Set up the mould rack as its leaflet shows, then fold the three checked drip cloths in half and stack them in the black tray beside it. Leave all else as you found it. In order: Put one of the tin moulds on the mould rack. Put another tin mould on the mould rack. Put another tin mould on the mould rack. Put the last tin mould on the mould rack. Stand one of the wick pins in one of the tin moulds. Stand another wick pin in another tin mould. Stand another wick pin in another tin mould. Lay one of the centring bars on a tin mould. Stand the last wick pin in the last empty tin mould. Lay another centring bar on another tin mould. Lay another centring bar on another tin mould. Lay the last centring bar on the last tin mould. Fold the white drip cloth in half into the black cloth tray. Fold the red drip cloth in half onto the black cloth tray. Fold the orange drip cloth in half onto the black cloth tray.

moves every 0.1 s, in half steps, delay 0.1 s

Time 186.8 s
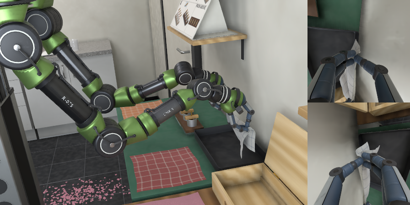C521 R575631512548587508414549485000t500502642i512515646m488517645e455609473 L565631564548587509585451517000t500497642i512485645m488483645e439609560

R533518506500500497500 L532518507
L519510505
R508504501 L508504501
hold
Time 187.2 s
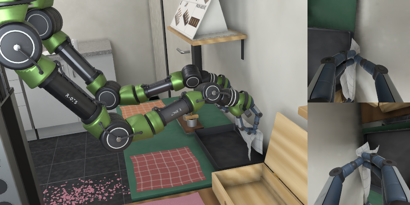C521 R580634513549587508415550485000t500502642i512515646m488517645e458607474 L571634565549587509585450517000t500497642i512485645m488483645e443607560

hold
hold
hold
hold
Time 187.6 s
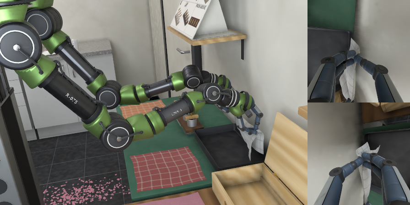C521 R580634513549587508415550485000t500502642i512515646m488517645e458607474 L571634565549587509585450517000t500497642i512485645m488483645e443607560

hold
hold
hold
hold
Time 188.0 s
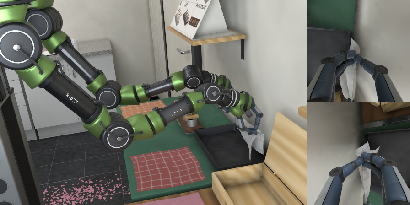C521 R580634513549587508415550485000t500502642i512515646m488517645e458607474 L571634565549587509585450517000t500497642i512485645m488483645e443607560

hold
hold
hold
hold
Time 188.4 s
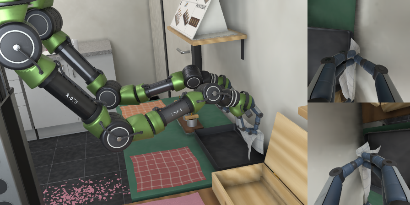C521 R580634513549587508415550485000t500502642i512515646m488517645e458607474 L571634565549587509585450517000t500497642i512485645m488483645e443607560

hold
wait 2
R503500500 L500502500
R508502501 L500506500
R517506502 L500510500502502499500
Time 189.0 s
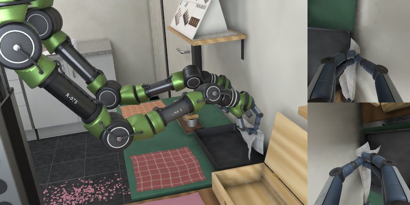C521 R581635513549587508415550485000t500502642i512515646m488517645e458606474 L571635565549587509585450517000t500497642i512485645m488483645e443606560

R517510502 L496514498
R510512500 L489516499
R499512498 L482516497
R485512497 L476514496
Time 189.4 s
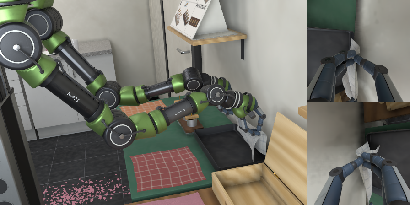C521 R583637514549587508415550485000t500502642i512515646m488517645e460605474 L570637565550586509585450516000t500497642i512485645m488483645e441607560

R475514495 L475512495
R468512495 L473514496
R467514494 L475512497
R465514495 L475514497
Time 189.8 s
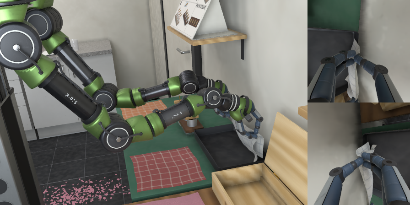C521 R579639513549587508415550485000t500502642i512515646m488517645e456608473 L567640564550586509585450516000t500497642i512485645m488483645e438610560

R467514494 L475514497
R467514494 L475514495
R467514494501500502500 L475516495500500503500
R468516495 L475516495
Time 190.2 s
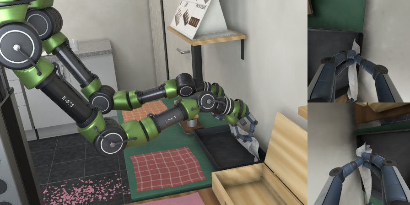C521 R574642512549587508415550485000t500502642i512515646m488517645e452611472 L563642563549586509585450516000t500497642i512485645m488483645e434612560

R468518495 L476516496
R469520494500500503500 L476518496
R472518494 L477516498
R475516495 L482512497498500501500
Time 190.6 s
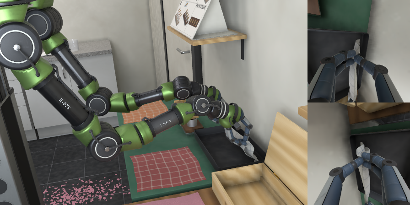C521 R569645511548587509414549486000t500502642i512515646m488517645e448613470 L559645563549587509585451516000t500497642i512485645m488483645e431613560

R479512496 L485510497
R486508499
hold
hold
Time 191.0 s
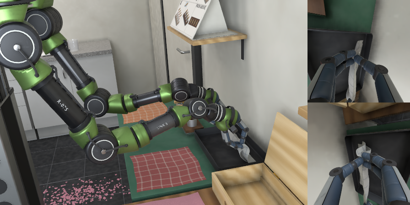C521 R567647511548587509414549486000t500502642i512515646m488517645e446614470 L558647562548587508586451517000t500497642i512485645m488483645e429614560

hold
R502496499
R504490499
R510486500 L497500500
R513484503
